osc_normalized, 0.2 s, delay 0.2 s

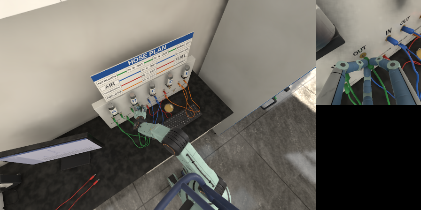R 679 81 167, 78 -35 -53, -63 -48 -61, 8, tips 0 -10 142, 12 4 144, -13 4 144. Base. Camera 168 242 1216, 39 -26 -89, -53 -85 1

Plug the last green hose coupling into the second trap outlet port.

[0.024, -0.003, -0.006, 0.000, 0.000, 0.000, 1.00, 0.000, 0.000, 0.000, 0.000, 0.000, 0.000, 0.006, -0.006, -0.006, 0.000, 0.000, 0.000]
